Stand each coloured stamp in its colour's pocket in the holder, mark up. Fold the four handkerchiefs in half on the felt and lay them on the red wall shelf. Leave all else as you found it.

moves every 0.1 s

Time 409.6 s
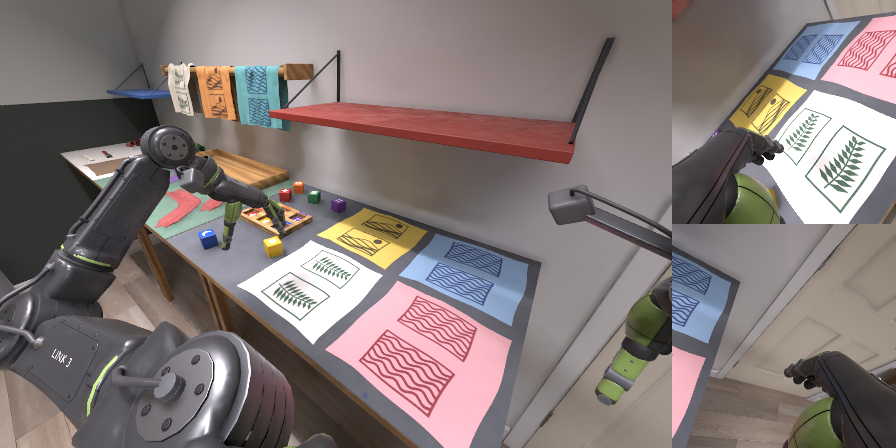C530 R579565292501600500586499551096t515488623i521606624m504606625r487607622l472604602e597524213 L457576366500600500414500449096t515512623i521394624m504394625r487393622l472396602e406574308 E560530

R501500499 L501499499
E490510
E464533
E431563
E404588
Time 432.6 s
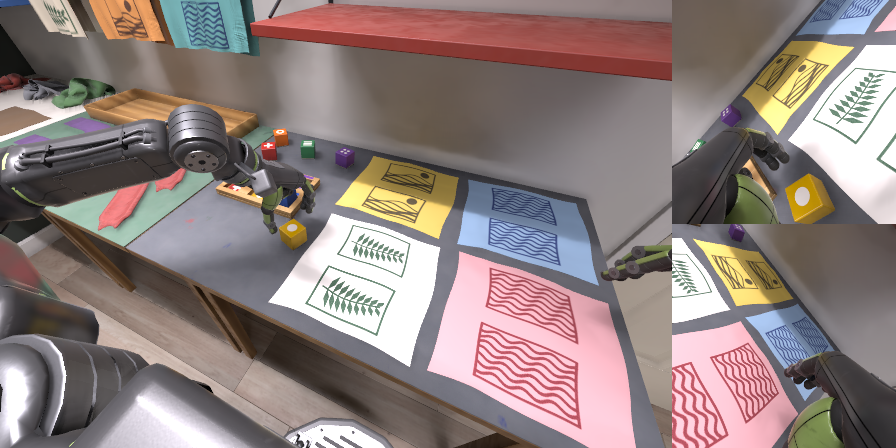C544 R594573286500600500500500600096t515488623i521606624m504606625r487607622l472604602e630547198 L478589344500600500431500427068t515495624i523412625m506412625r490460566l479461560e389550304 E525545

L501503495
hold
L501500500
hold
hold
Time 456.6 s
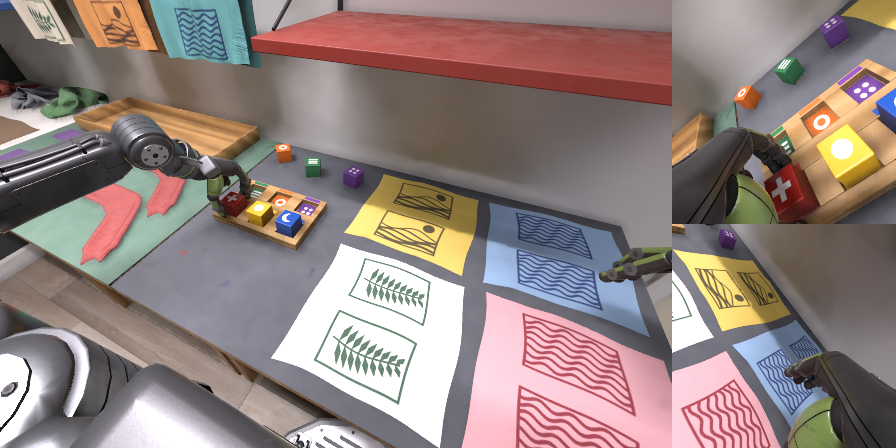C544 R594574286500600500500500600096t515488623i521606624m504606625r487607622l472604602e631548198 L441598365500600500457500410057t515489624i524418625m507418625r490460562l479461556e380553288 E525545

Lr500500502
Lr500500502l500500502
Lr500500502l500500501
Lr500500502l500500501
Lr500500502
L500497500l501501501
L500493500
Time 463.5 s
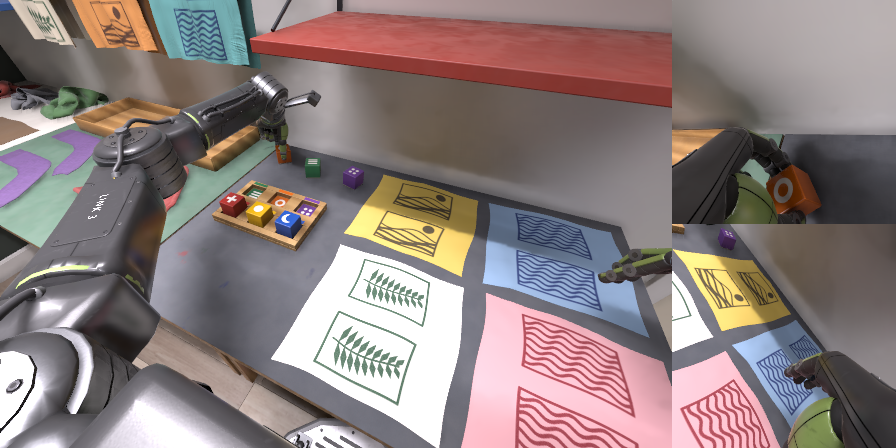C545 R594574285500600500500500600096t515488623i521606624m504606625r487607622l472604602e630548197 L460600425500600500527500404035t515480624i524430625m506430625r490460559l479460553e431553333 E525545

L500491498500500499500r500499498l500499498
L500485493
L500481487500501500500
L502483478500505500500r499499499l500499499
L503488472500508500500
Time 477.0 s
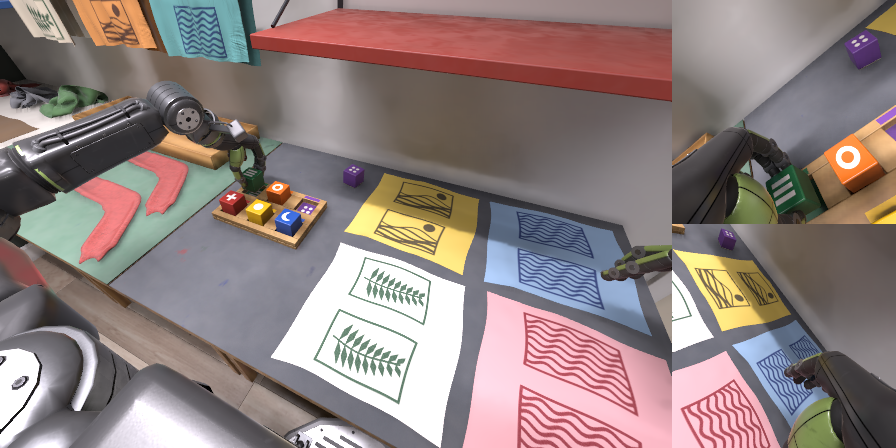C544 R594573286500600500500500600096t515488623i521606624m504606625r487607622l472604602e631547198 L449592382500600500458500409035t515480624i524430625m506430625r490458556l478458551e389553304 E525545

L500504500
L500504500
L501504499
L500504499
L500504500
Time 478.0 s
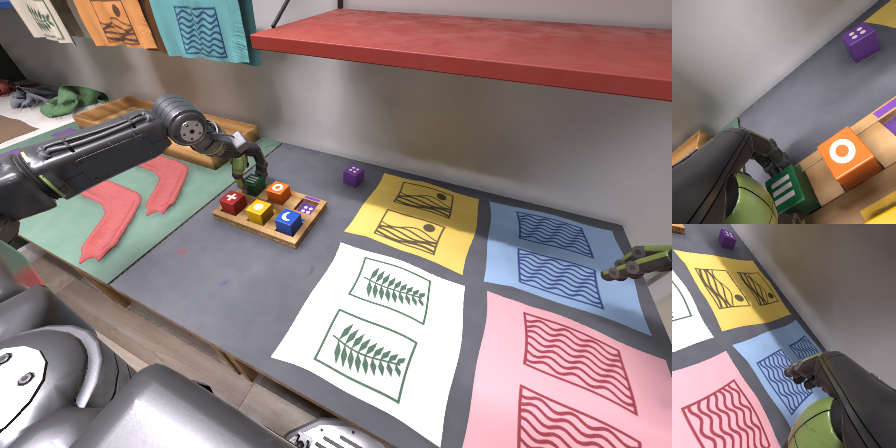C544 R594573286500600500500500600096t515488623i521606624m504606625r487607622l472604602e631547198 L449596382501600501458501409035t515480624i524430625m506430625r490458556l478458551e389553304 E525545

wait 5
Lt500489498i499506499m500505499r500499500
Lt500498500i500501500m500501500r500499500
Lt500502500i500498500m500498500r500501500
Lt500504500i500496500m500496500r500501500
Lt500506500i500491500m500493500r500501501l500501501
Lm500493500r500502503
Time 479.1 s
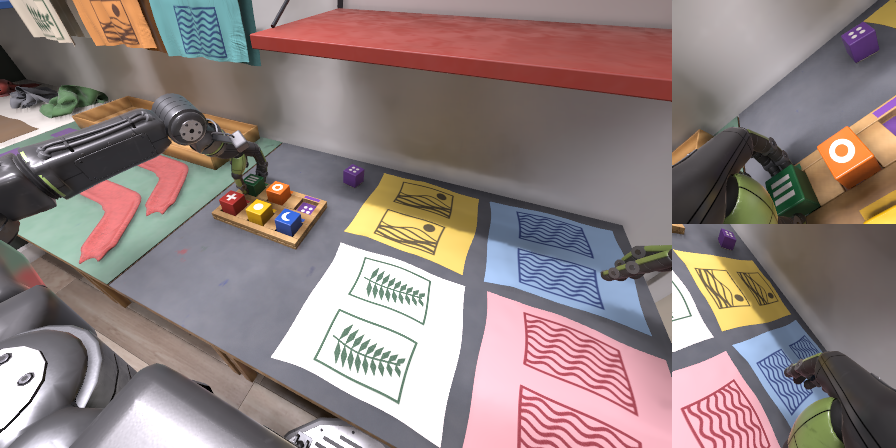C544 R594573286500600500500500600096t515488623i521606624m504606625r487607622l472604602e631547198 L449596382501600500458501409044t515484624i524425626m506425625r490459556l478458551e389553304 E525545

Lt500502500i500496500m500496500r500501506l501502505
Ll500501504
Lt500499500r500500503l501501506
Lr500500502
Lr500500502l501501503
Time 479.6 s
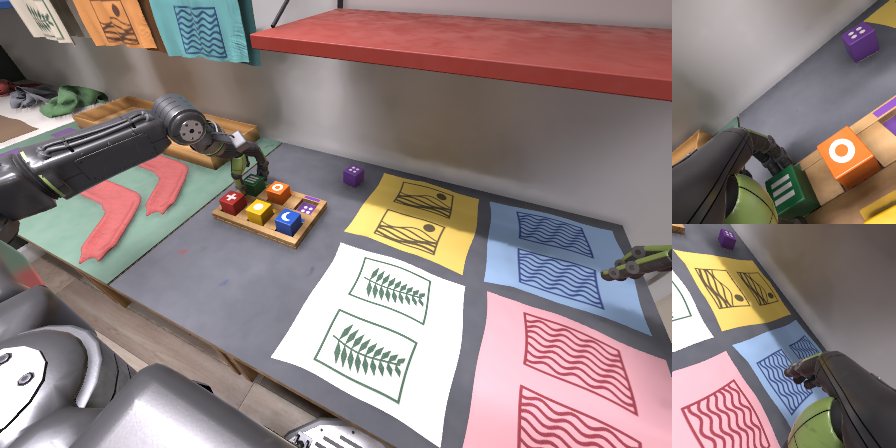C544 R594573286500600500500500600096t515488623i521606624m504606625r487607622l472604602e630547198 L449596382501600500458501409050t515486624i524421626m506421625r490460563l479460558e389553304 E525545

Lr500500502
Lr500500502l500500501
L501498500r500500502l500500501
L501494500
L501489500t500502500i500498500m500498500
L503484500499500501500
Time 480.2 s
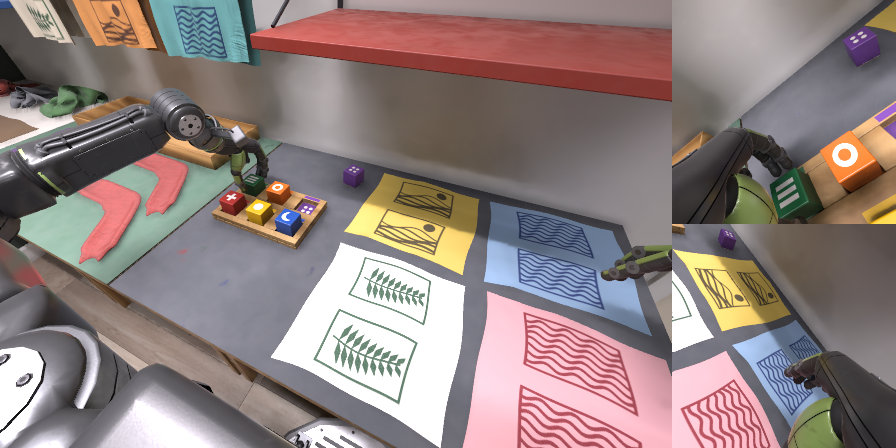C545 R594573286500600500500500600096t515488623i521606624m504606625r487607622l472604602e631547198 L449594382501600500458501409050t515486624i524421626m506421625r490460566l479461560e389553304 E525545

L508482501t500507500i500493500m500492500
L518486503500501500500
L528491505500503500500t501507500i500493500m500493500
L536496507500504500500m500497500
L540499508500505500500
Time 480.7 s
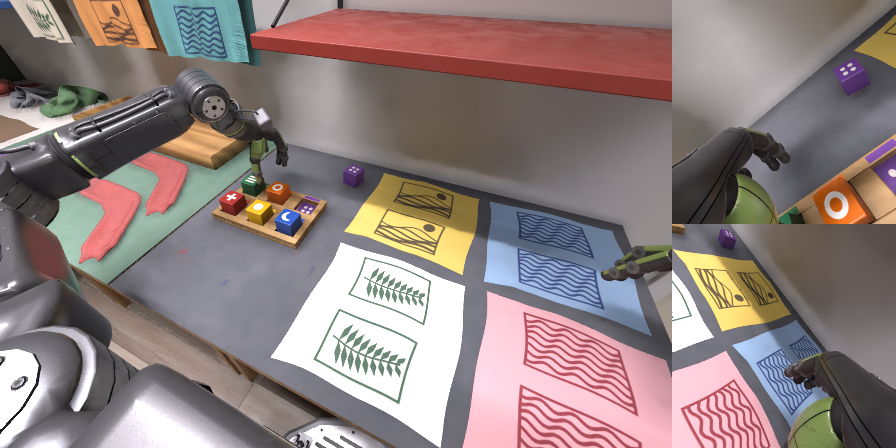C544 R594573286500600500500500600096t515488623i521606624m504606625r487607622l472604602e630547198 L463589385500600499454499411068t515494624i524412626m506412625r490460566l479461560e396553312 E525545

L542501508500506500500t500501500
L542500508501506500500
L542500508501505500500
L542500508500505500500e529498521
L542500508500506500500e531498520
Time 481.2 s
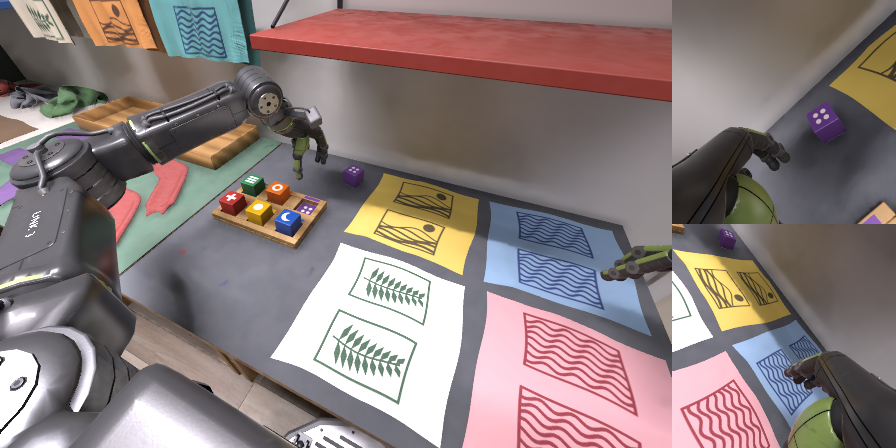C545 R594573286500600500500500600096t515488623i521606624m504606625r487607622l472604602e630547198 L486590390500600499445499417068t515495624i524411626m506412625r490460566l479461560e411553325 E525545

L542500508501506500500e532499518
L541501507501506500500e533500517
L539500507500505500500e532500514
L535501506500504499500e529501511
L528501504501503499500e524500508
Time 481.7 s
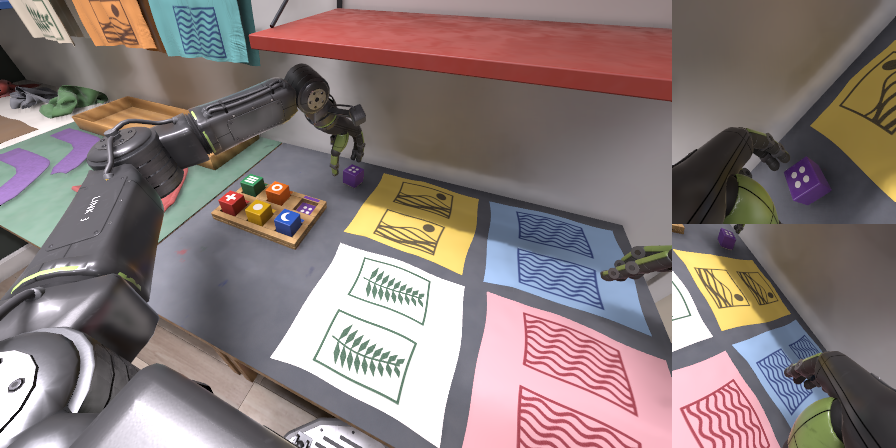C545 R593573286500600500500500600096t515488623i521606624m504606625r487607622l472604602e630547198 L507591394500600499437499423068t515495624i524411626m506412625r490460566l479461560e429553333 E525545

L518501503
L509500501
L502500500500500500500
hold
hold
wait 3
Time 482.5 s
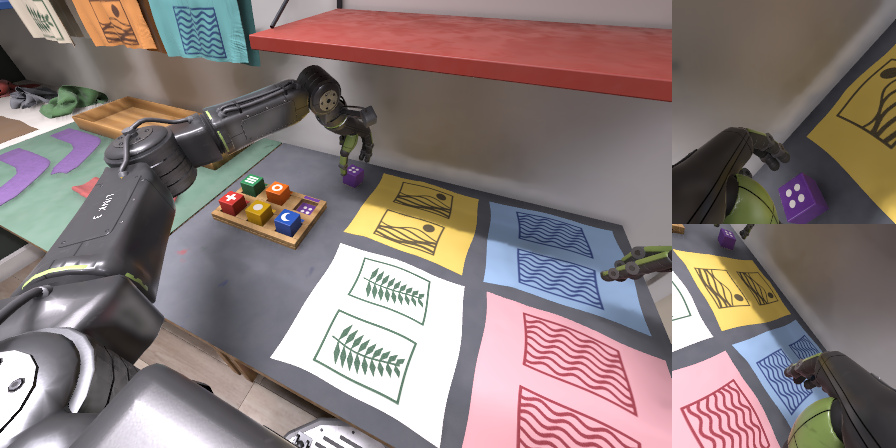C545 R594573285500600500500500600096t515488623i521606624m504606625r487607622l472604602e630547198 L511591395500600500436499423068t515495624i524411626m506412625r490460566l479461560e434553334 E525545

L498499499
hold
hold
hold
L499502500
L499506501501499500500
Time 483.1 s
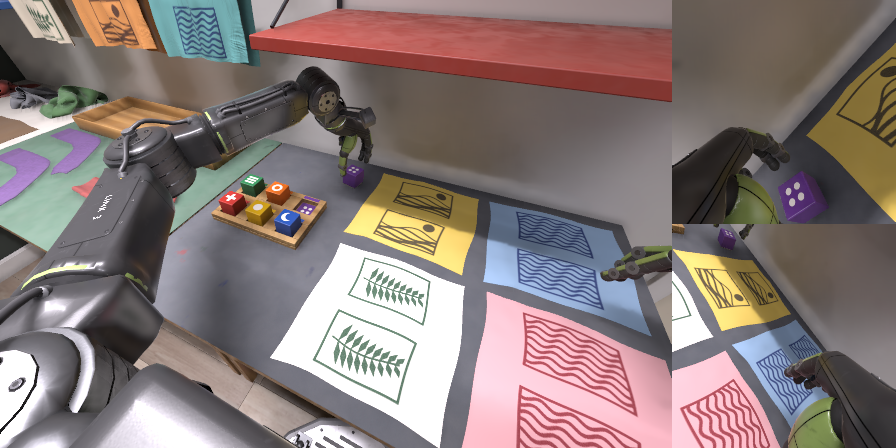C545 R593573285500600500500500600096t515488623i521606624m504606625r487607622l472604602e630547198 L510592395500600500436500423068t515495624i524411626m506412625r490460566l479461560e434553334 E525545

L499511501
L499514500
L499512500
L499508500
L499504499
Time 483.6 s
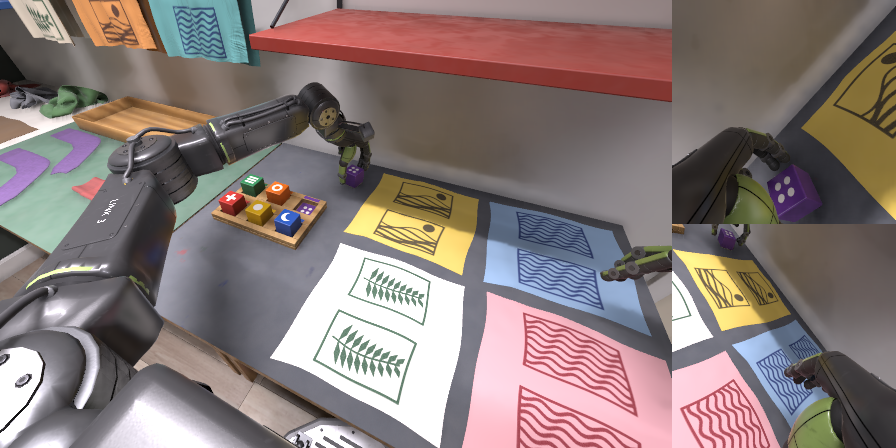C545 R593573285500600500500500600096t515488623i521606624m504606625r487607622l472604602e630547198 L510598396500600500437500422068t515495624i524411626m506412625r490460566l479461560e433556334 E525545

hold
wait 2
Lt500495500i500503500m500505500
hold
Lt500495500i500503500m500505500
Lt500496500i500504500m500505500
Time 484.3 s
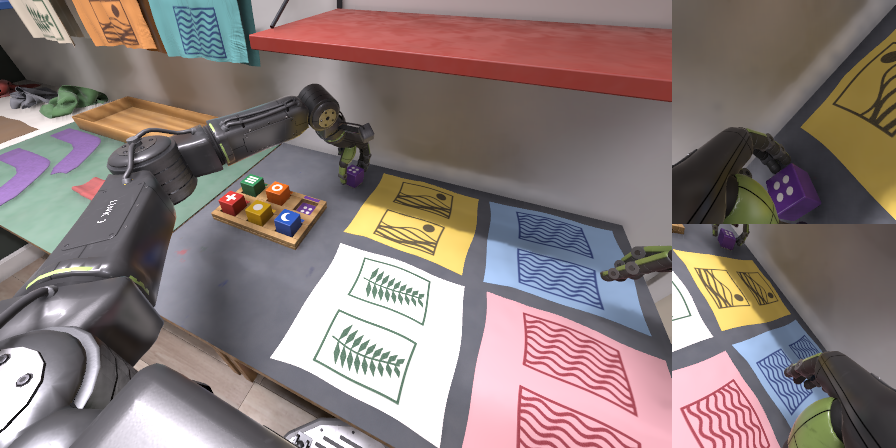C545 R593573285500600500500500600096t515488623i521606624m504606625r487607622l472604602e630547198 L510599396500600500437500422060t515491624i524414626m506417625r490460566l479461560e433556334 E525545

Lt500496500m500505500
Lt500496500i500504500m500505500
Lt500496500i500504500m500505500
Lt500496500i500504500m500505500
Lt500496500i500505500m500505500
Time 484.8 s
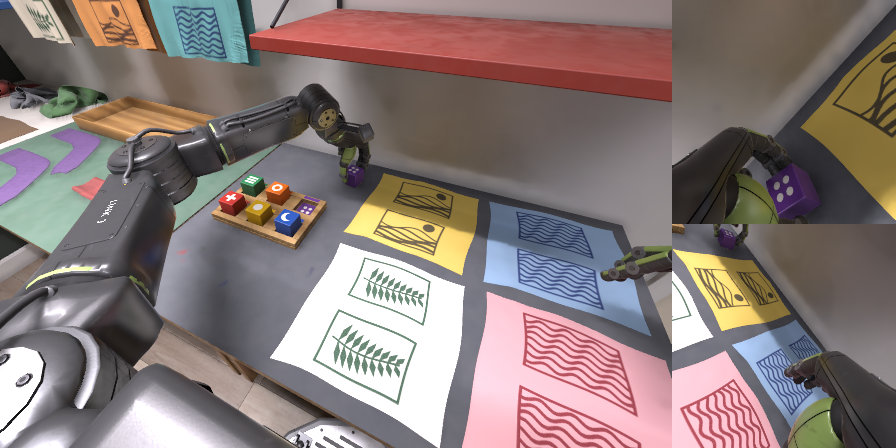C545 R593573285500600500500500600096t515488623i521606624m504606625r487607622l472604602e630547198 L510599396500600500437500422048t515485624i524420626m506424625r490460566l479461560e433556334 E525545

Lt500496500i500506500m500505500
Lt500496500i500506500m500505500
Lt500496500i500506500m500506500
Lt499500500i500507500m500501500
Li500507500
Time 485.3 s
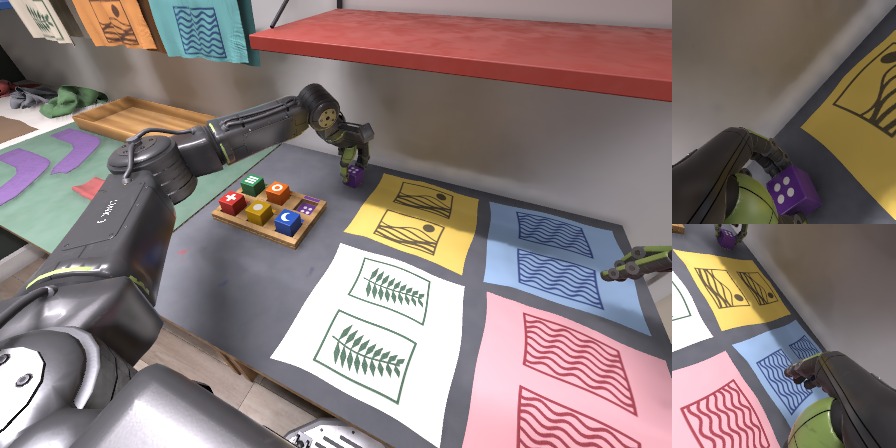C545 R593573285500600500500500600096t515488623i521606624m504606625r487607622l472604602e630547198 L510598396500600500437500422038t516482625i524428626m506430626r490460566l479461560e433556334 E525545

Lt500498499i500502499m500502499
Lt501490499i499503499m500505499r500500499l500500499
Lt502483497i499505498m500508497r500500497l500500497
Lt502480496i499508498m500509497l501500497
Li499509498r500500497
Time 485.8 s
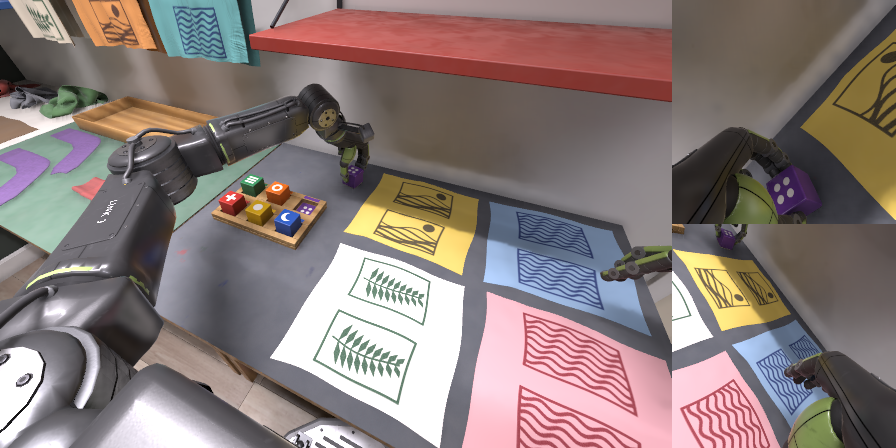C545 R594573285500600500500500600096t515488623i521606624m504606625r487607622l472604602e630547198 L510599396500600500437500422035t515481624i524430625m506431625r490460564l479461558e433556334 E525545

Lm500509497r500500497l501499497
hold
Lr500500497
Lr500500497l500500498
L500496499
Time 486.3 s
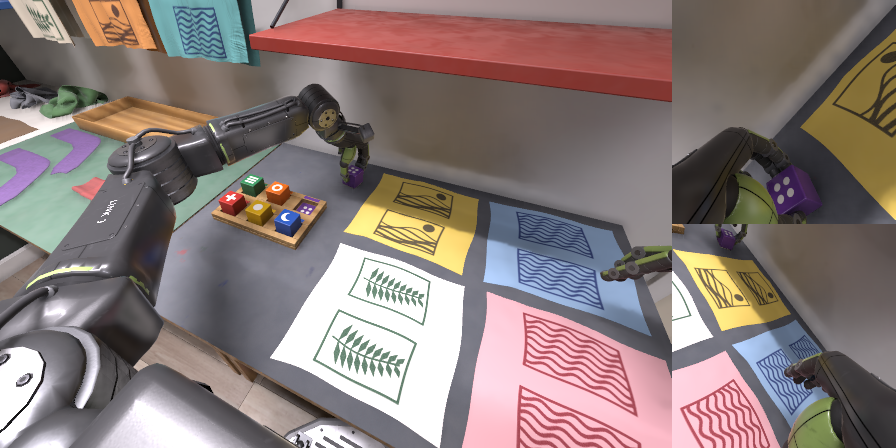C545 R593573285500600500500500600096t515488623i521606624m504606625r487607622l472604602e630547198 L510599396500600500437500422035t515481624i524430625m507431625r491460559l479460553e433556334 E525545

L499492499r500499498l500500498
L497487497500500499500
L492482492500499499500
L485482485500497500500m499510497r499499499l500499499
L477486477500495500500
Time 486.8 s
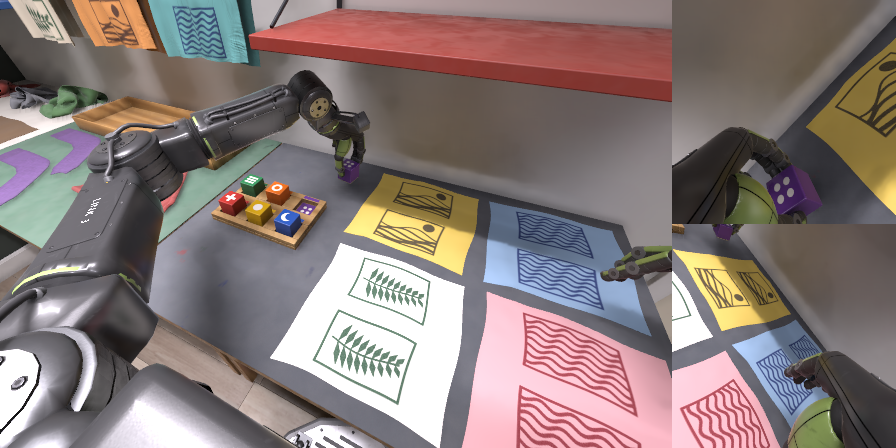C545 R593573285500600500500500600096t515488623i521606624m504606625r487607622l472604602e630547198 L506591391500600501439501421035t515481624i524430625m506431625r490459557l479459552e428554333 E525545

L471492471499493500500
L468496469499492500500r500499499l500499499e464496485
L468499468500491500500e465496482
L469500468500490500500e467498481
L471501470499491500500
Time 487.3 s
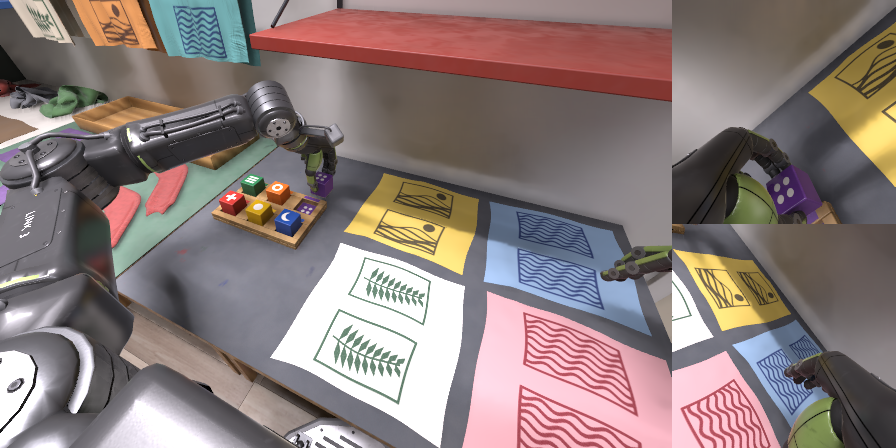C545 R594573286500600500500500600096t515488623i521606624m504606625r487607622l472604602e630547198 L489590374501600501453501411035t516481624i524430625m506431625r490458556l478458551e410553324 E525545

L475501474499493500500
L482502480499496500500
L489502488
L495501495
L498500498
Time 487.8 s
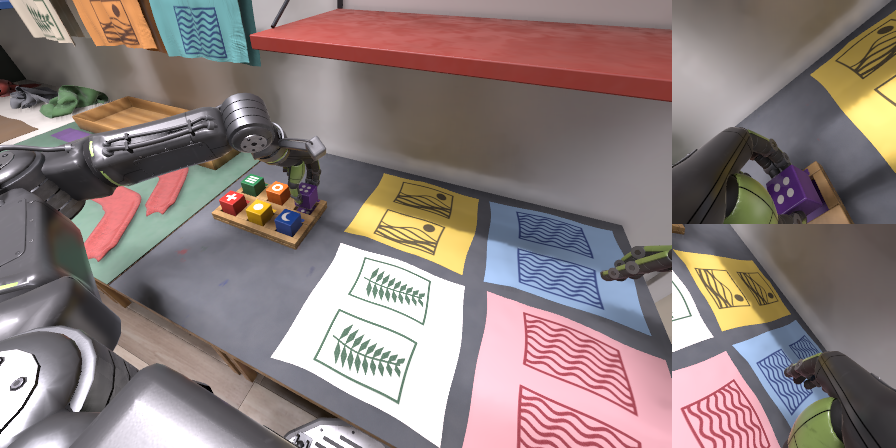C545 R594573286500600500500500600096t515488623i521606624m504606625r487607622l472604602e630547198 L482591367501600500458500409035t516481624i524430625m506431625r490458556l478458551e401553318 E525545

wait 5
L501499500
hold
hold
hold
L499500499
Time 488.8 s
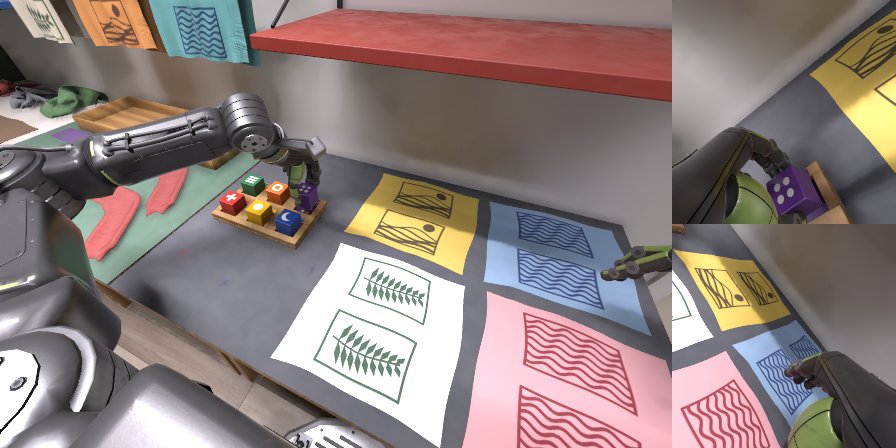C545 R594573286500600500500500600096t515488623i521606624m504606625r487607622l472604602e630547198 L482591367501600500458500409035t516481624i524430625m506431625r490458556l478458551e401553318 E525545

L499501499500501501500
L499502499
L499503500501501500500
L499504500
L500504499
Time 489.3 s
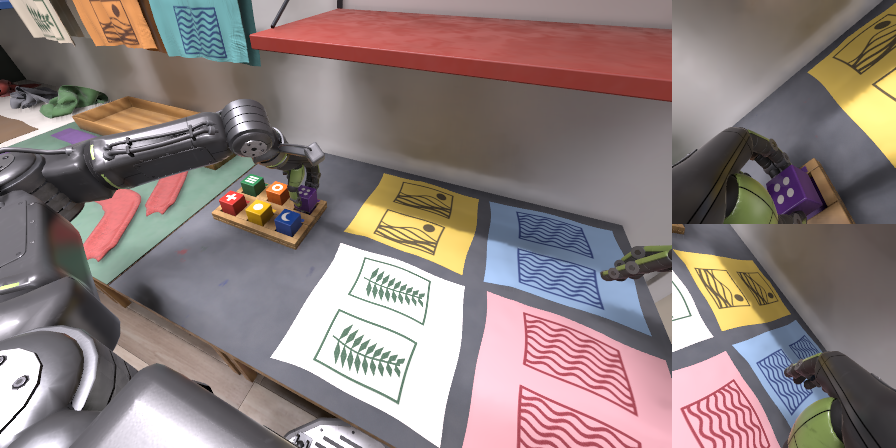C544 R594573286500600500500500600096t515488623i521606624m504606625r487607622l472604602e630547198 L482594367500600501457500410035t516481624i524430625m506431625r490458556l478458551e401554317 E525545

L500504499
L500505499
L500505500
L500504500
L500503499
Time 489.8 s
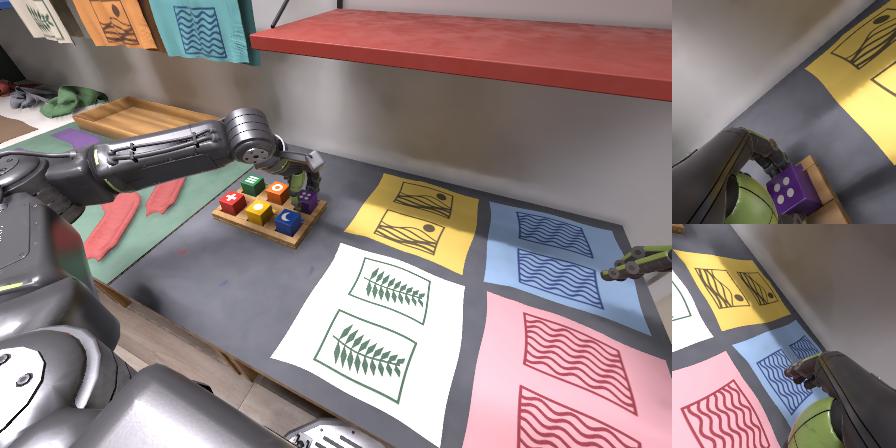C545 R594573286500600500500500600096t515488623i521606624m504606625r487607622l472604602e630547198 L482596367500600501457500410035t516481624i524430625m506431625r490458556l478458551e401555317 E525545

L500503499
L500503499
L500499499
hold
hold
hold
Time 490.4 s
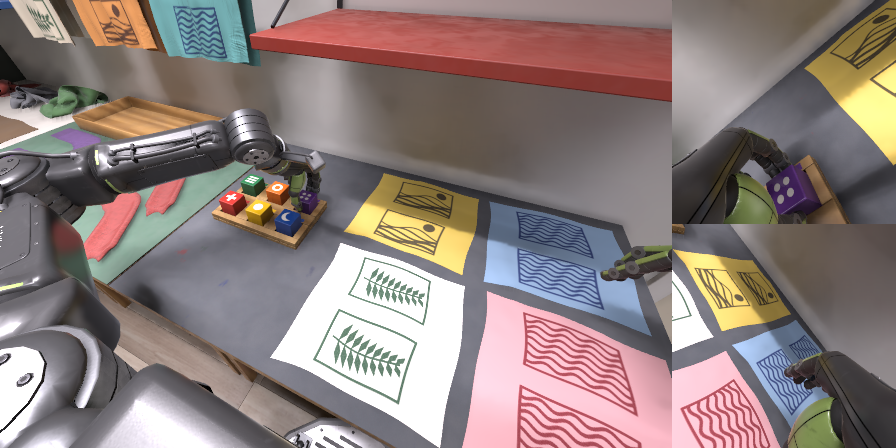C544 R594573286500600500500500600096t515488623i521606624m504606625r487607622l472604602e630547198 L482596367500600501457500410036t515481624i524430626m506431625r490457556l478458551e401555317 E525545

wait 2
Lt500486498i499507499m500507498r500499500
Lt500495499i500502499m500503499
Lt500501500i500499500m500499500r500501500
Lt500503500i500497500m500497500r500501500
Lt500505500i500495500m500495500
Lt500506500i500491500m500490500r500501504l500502504
Lt500503500i500494500m500493500l500501503
Lt500499500r500501507l501502506
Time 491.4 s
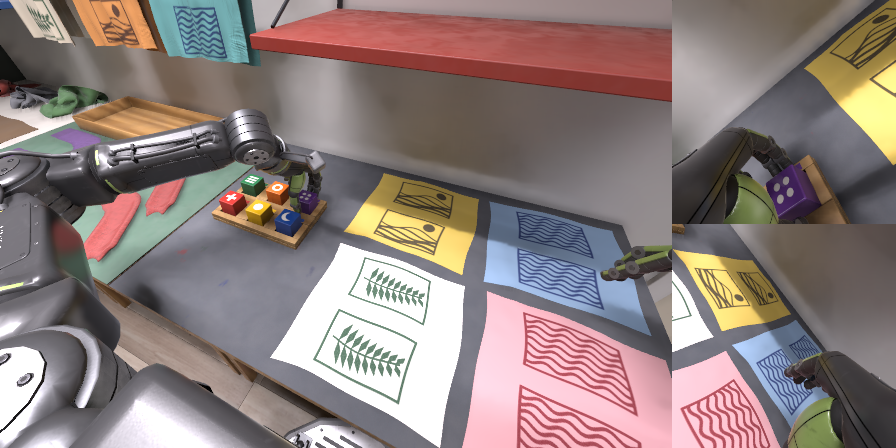C544 R594573286500600500500500600096t515488623i521606624m504606625r487607622l472604602e630547198 L482597367500600500457500410051t515487624i524422626m506421626r490459559l478460553e401555317 E525545

Ll501501503
Lr500500504l500500502
Ll500500502
Lr500500502
Ll501501503
hold
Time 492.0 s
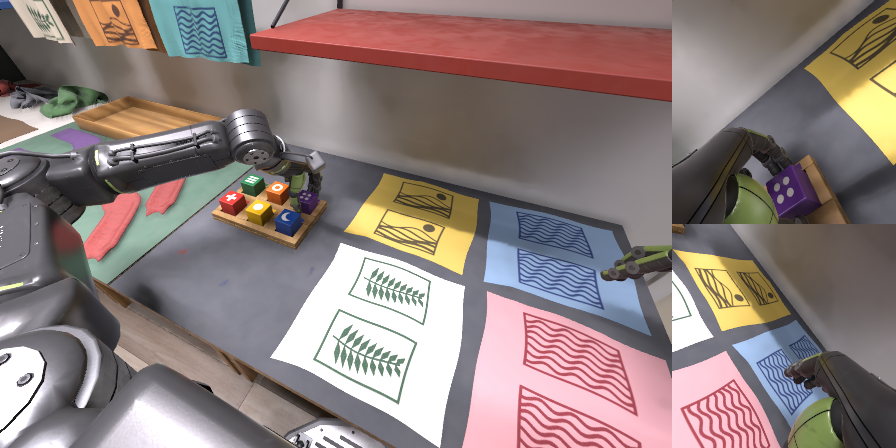C544 R594573286500600500500500600096t515488623i521606624m504606625r487607622l472604602e630547198 L482597367500600501457500410049t515485624i524421626m506421626r490460565l479461559e401555317 E525545

L499495500l500500501
L500491500
L502486499499501500500
L506483499
L513485499500502500500
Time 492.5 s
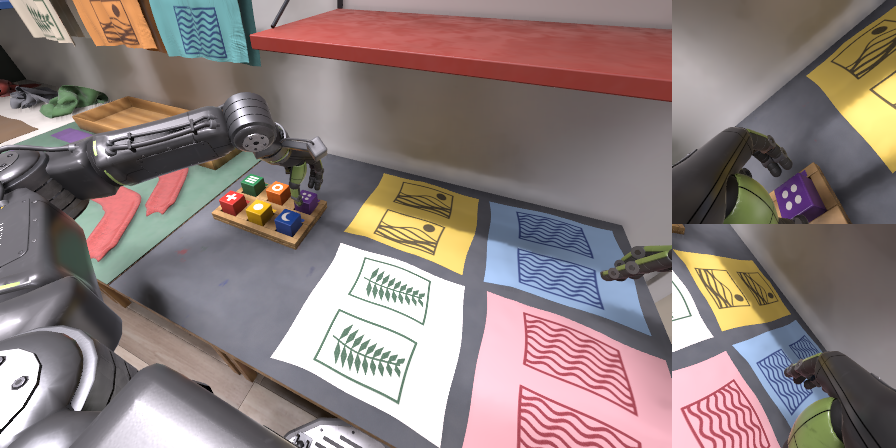C544 R594573286500600500500500600096t515488623i521606624m504606625r487607622l472604602e630547198 L484591367500600500456500410049t515485624i524421626m506421626r490460566l479461559e402553318 E525545

L520490499500503500500
L525494498500504500500
L526497498500504500500
L520499498500503500500
L513499499500502500500
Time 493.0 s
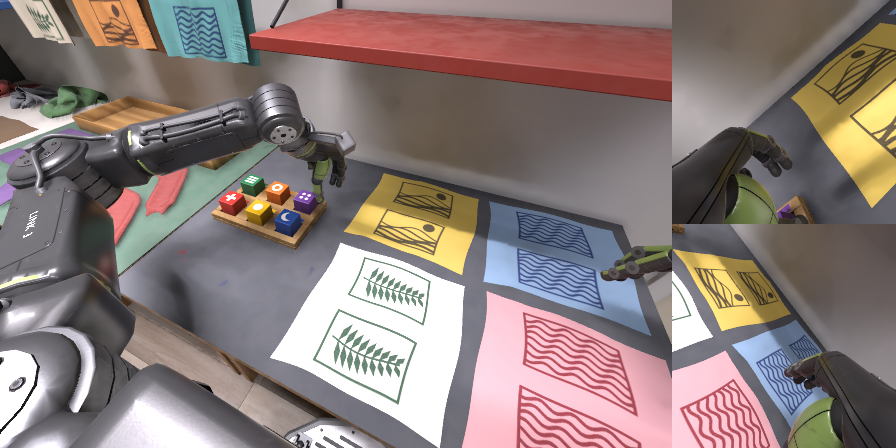C545 R594573286500600500500500600096t515488623i521606624m504606625r487607622l472604602e630547198 L496589366500600499450499413049t515485624i524421626m506421626r490460566l479461559e411553325 E525545

hold
hold
L499499499
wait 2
Lt499503501i500496501m500499500r500500501
Lt499511501i499489501m500492501r499502514l501502505
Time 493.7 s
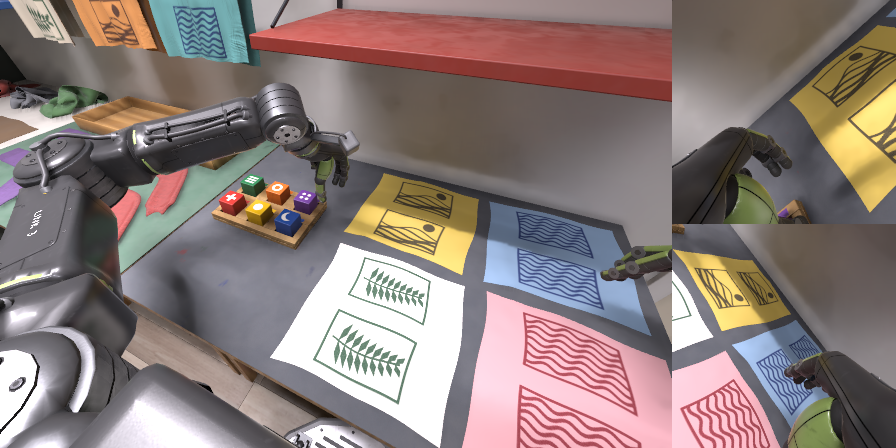C545 R594573286500600500500500600096t515488623i521606624m504606625r487607622l472604602e630547198 L497589366500600499450499414052t515487625i524419626m506420626r490460566l479461560e412553325 E525545

Lt500520500i498480500m499482501r498490540l501499526
Lt500522498i497480498m498478500r496456553l497476546
Lt500517498m498481499r498439541l492446540
Lt500509498i499492498r499449516l492437516
Lr501471500l495457497
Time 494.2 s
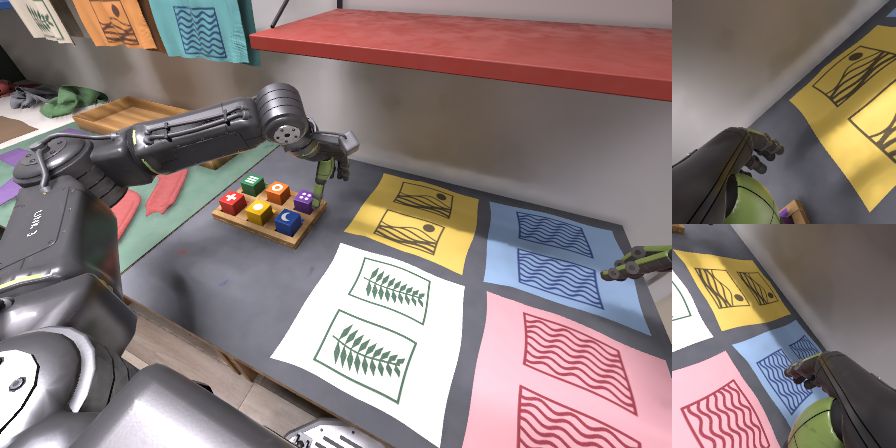C545 R594573286500600500500500600096t515488623i521606624m504606625r487607622l472604602e630547198 L497589366500600499450499414096t515512623i521395624m504394626r487403623l472406607e412553325 E525545

Lr500487498l500483494
Ll501495497
hold
Ll500498499
hold
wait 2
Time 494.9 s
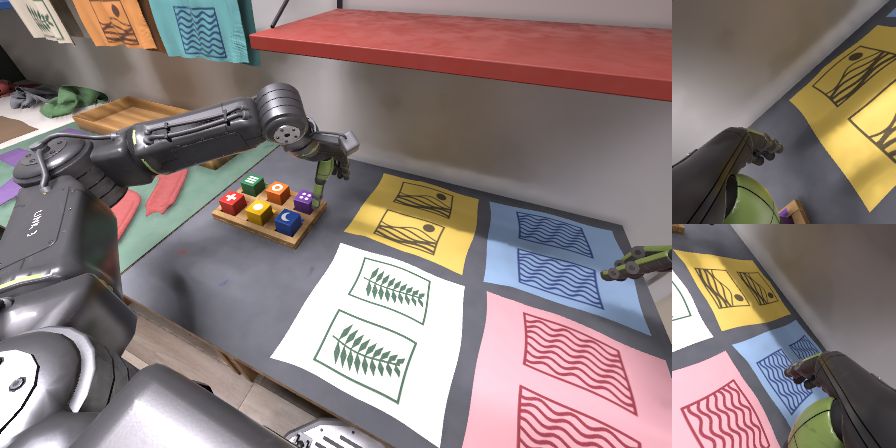C545 R594573286500600500500500600096t515488623i521606624m504606625r487607622l472604602e630547198 L497589366500600499450499414096t515512623i521394624m504394626r487393622l472395602e412553325 E525545

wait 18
R498501502t500501500i500499500m500499500r500499500l500499500 L501499500500501500500t500499500i500501500m500501499r500501500l500501500
R496503507500501500500t500503501i500497501m500496500r500496500l500497501 L503500500t500496501i500504501m500504499r500504500l500503502
R494507513500502500500t500508502i500496501m500497500l500498501 L506501501t500497501
R491510519500503500500t500506501i500494501m500495500r500495500l500498501 L508501503501501500500t500494501i500506501m500506500r500504500
R489513524500504500500m500495500r500495500l500497502 L511501504501502500500t500493502i500504501m500501501r500505500l500504502
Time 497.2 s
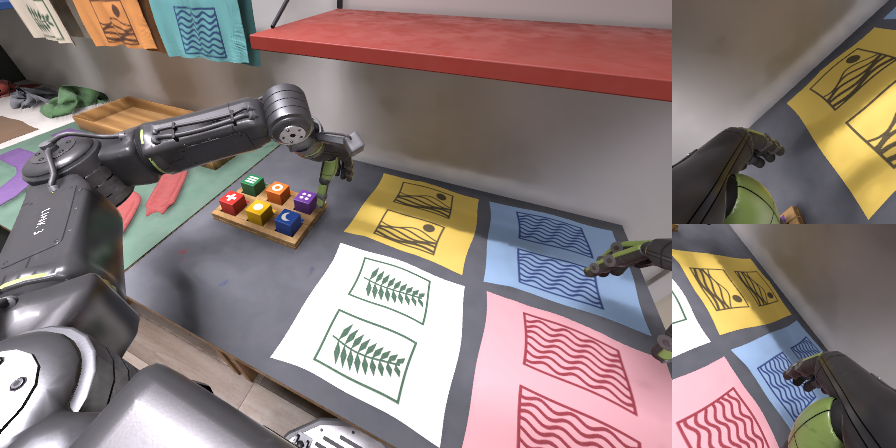C544 R591576291500600500503500600092t515494625i521601626m504603625r488602622l472602603e631547205 L499589367500600500448500414095t515508624i521399625m504398625r487398622l472398604e414553327 E525545

R487515528500505500500t500502500i500498500m500499500r500494500l500495503 L512502504t500488502i500506501m500502501r500507500l500505503
R486516530501504500500t500514502i500493501m500497500r500494500l500495503 L513502504500502500500t500495500i500505500m500505500r500504500l500503501
R486516530501504500500t500504500i500496500m500490500r500495500l500497501 L513502504t500493499m500511500r500504500l501506503
R486516529500505499500r500495500l501497501 L513501503500502499500t500501499i500503500r500504500l500505502
R487516528500505499500t500503498i500494499m500491500r500495500l501495502 L513501503t500498499i500504500m500505500r500510500l500505502e511498505
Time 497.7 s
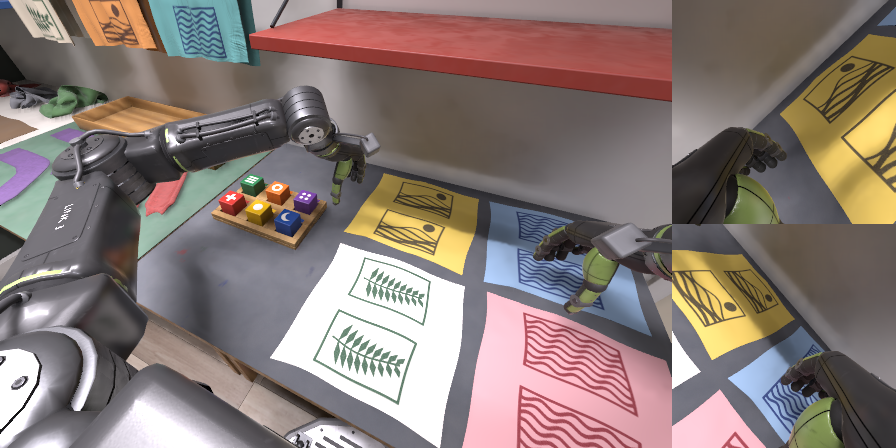C545 R584586308500600499512501599076t515502625i521594626m504592625r488593622l473594607e630548225 L506591369500600500445500416075t515497625i521406626m504408625r487405622l473407608e420554330 E525545

R487515529501504500500t500501499i500497499m500495500r500495500l500495502 L512502503501502500500t500497500i500504500m500505500r500504500
R487514529501504500500t500503500i500496500m500495500r500495500l499495501 L512502503501502500500i500504500m500505500r500504500l500505501
R489512529501504500500t500505500i500495500m500496500r500495500 L512503503t500495500i500504500m500505500r500504500
R490510529501504500500t500510500m500499500 L512504504500501500500i500504500
R491508529501504500500t500504500m500499500e488500527 L512506504500502500500t500497500i500504500
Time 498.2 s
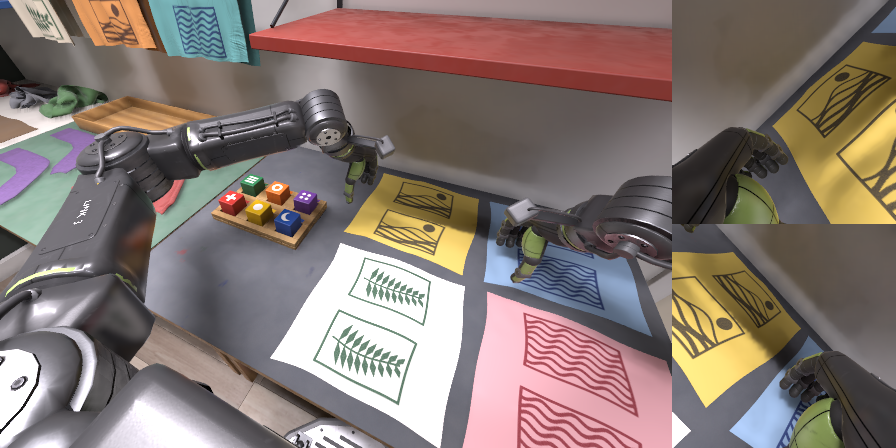C545 R578593322500600500519500598064t515506624i521587625m504585625r488586622l472587609e625551243 L513593371500600500443500418065t515493625i521412626m504414625r488413622l472413609e426554332 E525545

R492506529501503499500t500508500i500496500m500497500 L511506503t500496500i500502500m500502500
R493505529501503499500t500498500i500499500m500499500 L511506503501501499500t500490500i500504500m500504500
R493507529501503500500 L511507503501501499500t500497500i500501500m500501500
R493506529501503500500 L511507504501501500500t500502500m500499500
R493505528501503500500i500501500 L511506504501501500500
